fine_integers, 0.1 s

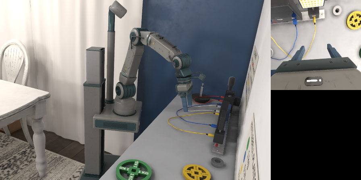R 417 -367 178, 24 -8 -97, -35 -94 -1, 80. Base. Camera 231 -1399 599, -7 94 -33, 99 10 6
41736,-36732,17806,30293,-5419,3952,7966,0,0,0

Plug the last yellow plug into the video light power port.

done
